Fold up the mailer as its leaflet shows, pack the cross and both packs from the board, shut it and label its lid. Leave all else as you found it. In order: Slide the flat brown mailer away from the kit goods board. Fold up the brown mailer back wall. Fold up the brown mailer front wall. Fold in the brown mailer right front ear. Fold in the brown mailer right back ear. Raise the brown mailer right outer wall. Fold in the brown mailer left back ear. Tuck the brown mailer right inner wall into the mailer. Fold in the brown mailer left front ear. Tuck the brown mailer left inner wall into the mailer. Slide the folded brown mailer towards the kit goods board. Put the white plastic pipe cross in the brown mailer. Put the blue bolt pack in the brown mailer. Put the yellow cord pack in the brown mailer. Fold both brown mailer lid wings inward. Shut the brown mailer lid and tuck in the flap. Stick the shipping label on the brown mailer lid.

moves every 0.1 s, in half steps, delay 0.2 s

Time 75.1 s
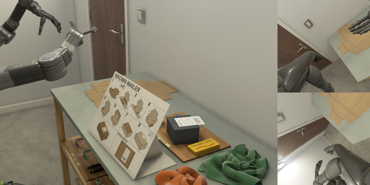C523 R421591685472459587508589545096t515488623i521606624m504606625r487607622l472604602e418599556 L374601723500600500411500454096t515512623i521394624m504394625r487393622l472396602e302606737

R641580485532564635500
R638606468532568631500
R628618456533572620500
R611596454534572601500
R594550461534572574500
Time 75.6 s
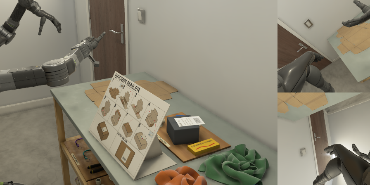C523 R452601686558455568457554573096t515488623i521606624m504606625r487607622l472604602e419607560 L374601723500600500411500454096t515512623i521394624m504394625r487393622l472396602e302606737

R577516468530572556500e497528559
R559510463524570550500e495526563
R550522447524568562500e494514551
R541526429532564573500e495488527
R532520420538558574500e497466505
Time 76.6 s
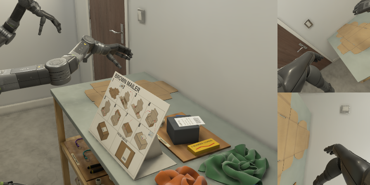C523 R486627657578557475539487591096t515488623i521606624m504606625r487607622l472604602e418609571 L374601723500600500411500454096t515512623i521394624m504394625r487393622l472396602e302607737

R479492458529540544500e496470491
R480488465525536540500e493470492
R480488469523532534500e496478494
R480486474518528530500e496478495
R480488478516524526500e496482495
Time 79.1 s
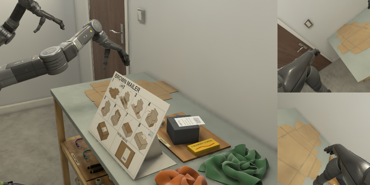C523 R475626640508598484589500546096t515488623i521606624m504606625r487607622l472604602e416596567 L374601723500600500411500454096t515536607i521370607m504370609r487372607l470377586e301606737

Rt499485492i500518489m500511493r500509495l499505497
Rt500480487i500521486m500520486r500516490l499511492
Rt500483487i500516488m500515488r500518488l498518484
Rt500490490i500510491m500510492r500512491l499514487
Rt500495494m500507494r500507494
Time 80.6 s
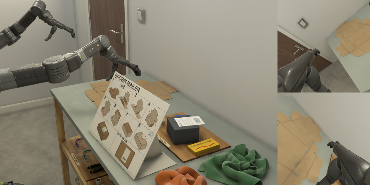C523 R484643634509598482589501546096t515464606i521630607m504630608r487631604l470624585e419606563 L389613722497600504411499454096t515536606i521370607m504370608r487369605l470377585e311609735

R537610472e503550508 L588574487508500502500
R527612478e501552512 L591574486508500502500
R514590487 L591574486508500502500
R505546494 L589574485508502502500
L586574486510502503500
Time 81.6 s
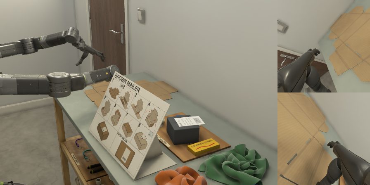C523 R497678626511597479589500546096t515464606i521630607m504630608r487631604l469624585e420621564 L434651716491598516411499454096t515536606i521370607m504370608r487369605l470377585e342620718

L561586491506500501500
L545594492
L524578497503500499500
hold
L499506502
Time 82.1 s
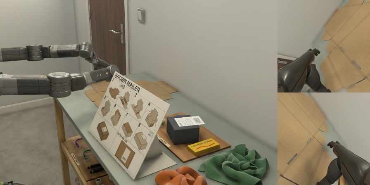C523 R497678625511597478589500546096t515464606i521630607m504630608r487631604l469624585e420621564 L449672714488597521411499454096t515536606i521370607m504370608r487369605l470377585e354627703

hold
hold
L497498501
hold
hold
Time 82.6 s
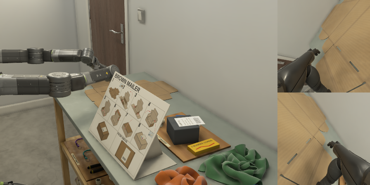C523 R496678625511597478589500546096t515464606i521630607m504630608r487631604l469624584e420621564 L451678714489597521411500454096t515536606i521370607m504370608r487369605l470377585e355630700

R496496500
hold
R496494500
hold
R497496501
R497500501 L497500501
R497514501 L497514501
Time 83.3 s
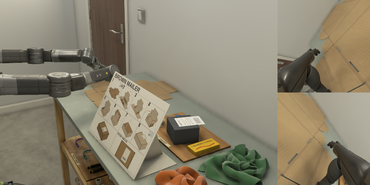C523 R496678626511597478589500546096t515464606i521630607m504630608r487631604l469624584e420621564 L451678714489597521411500454096t515536606i521370607m504370608r487369605l470377585e355630700

R497528501501502498500 L496528503
R500538500 L496538503
R499534502 L496536503
R497520501 L497522501
R497506501
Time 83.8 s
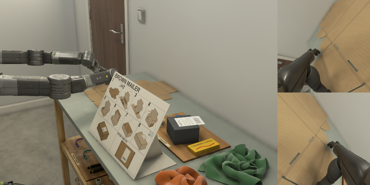C523 R497683626511597479589500545096t515464606i521630607m504630608r487631604l469624584e419623564 L451683715489597521411500454096t515536606i521370607m504370608r487369605l470377585e355632700

R496502498 L496502500
Rt500500501i501499500
hold
R498500499i501498500 Li501501501
Ri501498501 L496498500
R479498496 L479498496t501500501i501502501
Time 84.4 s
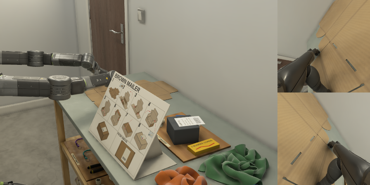C523 R497685626511597479589499545096t515463606i521631606m504630608r487631604l469624584e419625565 L451685715489597522411501454096t515537606i521369606m504370608r487369605l470377585e355634699

R453498491t500501501 L453498491e465504550
R429498486 L428500488e448508570
R416498484i500498502 L415498486
R413498485t502501500e499488445 L413500485i500502501
R413500485 L413500485t500499500
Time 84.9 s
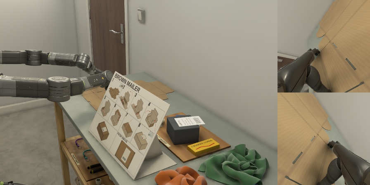C523 R490685625512597479589499545096t514464607i521630606m504630608r487631604l469624584e420624558 L444685713490597522411501454096t515537606i521370606m504370608r487369605l470376585e349634707

R414500483499500502500 L415500486
R414500483t501500500i501499501 L413500485i500501501
R414500483 L413500485
R413500485 L413500485e447502538
R415500486e494496472 L416500484e450498533
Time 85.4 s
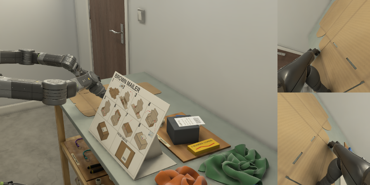C523 R471685621512597479589499545096t515464606i521630607m504630608r487631604l469624584e419622546 L425685710490597522411501454096t515536606i521371607m504370608r487369605l470376585e335637720

R416500484e495494479 L416500484
R416500484 L416500484
R414500483 L416500484
R418500485 L420500486
R424500486 L424500486i501501502
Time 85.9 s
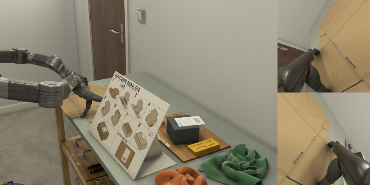C523 R451685617512597479589499545096t515464606i521630607m504630608r487631604l469624584e417621538 L405685706490597522411501454096t515536606i521370607m504370608r487369605l470376585e322638728

R429500488 L430500487t500501500
R434500488e499500497 L437498488
R438500489e500498500 L440498489
R440500489t499500500i502497502 L441500488e467492512
R453500491 L454500490i501503501
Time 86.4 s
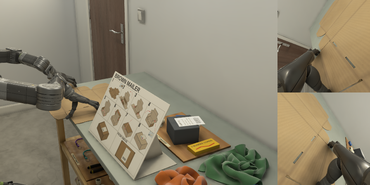C523 R433685613512597479589499545096t516464606i520630607m504630608r487631604l469624584e416623535 L387685702490597522411501454096t515537606i521369607m504370608r487369605l470376585e311639733

hold
R492500498 L492500498
Ri502498502
hold
R498490499 L498490499
R502456501 L502454501i502502501
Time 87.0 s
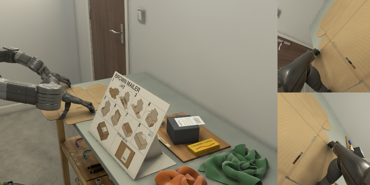C523 R426685612512597479589499545096t515464606i521630607m504630608r487631604l469624584e416623535 L380685701490597521411501454096t515537606i521371607m504370608r487369605l469376585e306638734

R505426503 L505424503
R505432503i500500499 L505432503i500499500
Ri499501498 Li499498499
Ri499502498
hold
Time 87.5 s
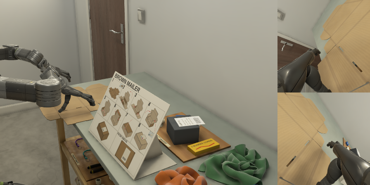C523 R426675613511597479589499545096t515464606i522628608m504630608r487631604l469624584e416618535 L380675701489597521411500454096t515537606i522372608m504370608r487369605l469376585e307634735

hold
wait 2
R499498497 L496496498
hold
R499498497
hold
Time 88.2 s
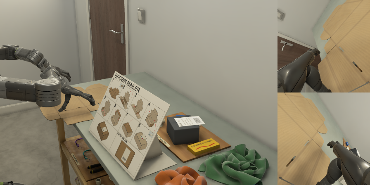C523 R426675613511597479589500545096t515464606i522630607m504630608r487631604l469624584e416618535 L380674701489597521411500454096t515537606i521371607m504370608r487369605l469376585e307634735

hold
Lt503499503i503503504m500504506r497503505l491499498
Lt505498505i504498500m501504506r497503504
Lt505497505r497501503
Lt507497504i502494497m500499502r499497499l497498497
Lt512498502i501495497m500497500
Lt513499501i500496497m500496500r500496498
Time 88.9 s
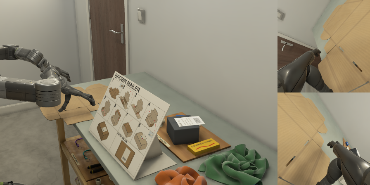C523 R426675612511597479589500545096t515464606i522630607m504630608r487631604l469624584e416618534 L380674701489597521411500454096t519535611i525370608m505373614r484371609l462377585e307634735

Lt515500498i500495495m500496499r500497498l500499499
Lt516503495i500496496m500496499r500497498
Lt514505494i500497498m500495499r499497499
Lt511502496m500496499
Lt513501495m500496499r500497499
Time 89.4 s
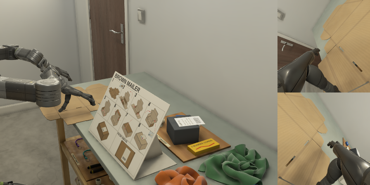C523 R426675612511597479589500545096t515464606i522630607m504630608r487631604l469624584e416618534 L380674701489597521411500454096t539531613i526362602m504368613r484366606l461375583e307634735

Lt514502493m500496498r500496497
Lt515502492m500496498
R483500516502498501500 L503498508498508499500t515501491m500496498
R456502547507494504500e513502545 L509502522495522497500t514500491m500496499
R432504575510488507500e518506570 L512506538493536496500t513500491m500496499
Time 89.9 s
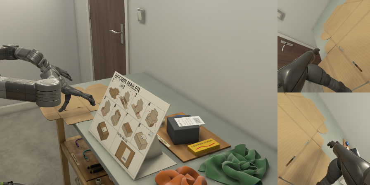C523 R426675612511597479589500545096t515464606i522630607m504630608r487631604l469624584e416618534 L380674701489597521411500454096t561529607i526361602m504361611r483360603l461375583e307634735

R422504586510488507500e518508583 L513508545491542495500t512498491m500496498
R422504586510488507500e512514590 L515506546491542495500t511498492m500495496
R422504586512488506500e508516590 L516506544488542496500t511498492m500495496
R423506584514488507500e503520587 L515508541488542496500t508498494m500496497
R424506582514488507500e498520587 L515506541489542495500t509498492m500497498
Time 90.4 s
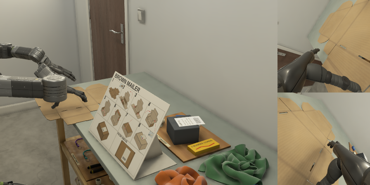C523 R412676628508599486586501552096t515464606i522630607m504630608r487631604l469624584e419620550 L384676709496598518402500479096t582528593i526361602m504354608r483360602l461375583e295632738

R428508580512488508500 L517506542489542495500t510500487m500497497
R436514573510490507500 L517506542491540495500t510498488m500497497
R445518564509492505500 L517506545491540495500t509498488
R454520550509494500500 L517506542491540495500t508497490
R462520539508494497500 L517506542491542495500t507496490
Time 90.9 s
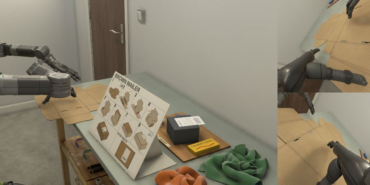C523 R395678648503600496580500560096t515464606i522630607m504630608r487631604l469624584e419625570 L388678719503600509401502513096t598521580i526361602m504348603r483360602l461375583e287630739

R470522532509496496500e487516538 L519508541491542495500t507496490
R480522521509498491500 L523510539491542495500t507497489
R487518511509498487500 L527514534493542496500t505497491
R495514502509498482500 L530516529495542497500t506496487
R496508498511500479500t501500500 L532516530495542497500t505499485
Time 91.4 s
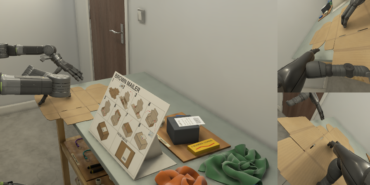C523 R387684659505600502578494563096t515464606i522630607m504630608r487631604l469624584e416629581 L392681729508600499411508545096t610514566i526361602m504347602r483360602l461375583e291632738

R497506496512500477500 L536520525495542497500t505497488
R497506496513500475500 L545526521496542498500t504495488
R497506496513500475500m500499501 L539524511500534500500t504495486
R497506496513500475500e491508522 L523512503t503498485
R497504496510500480500t502500501 L504502500t502497489
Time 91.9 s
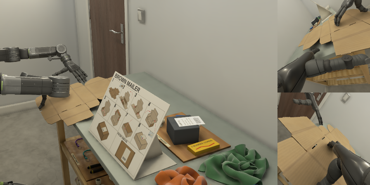C523 R386686660522597511575476562096t514463606i522630607m504631607r487631604l469624584e414632585 L401686736509599491431513572096t619503551i526361602m504347602r483360602l461375583e311638733

Rm500499501 Lt501498492
Rt501501501m500499501 Lt500500494
L501498498500500500500
hold
hold
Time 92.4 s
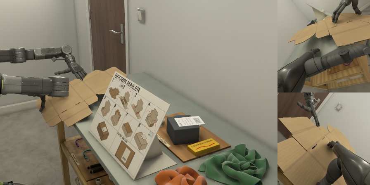C523 R386687660534592518571463560096t516463606i522630607m504630608r487631604l469624584e413634588 L404688737508599491437512577096t622499533i526361602m504347602r483360602l461375583e318638730

L519496472
L537498445e521498490
L553498424
Rt500501501 L554498426
L555498425
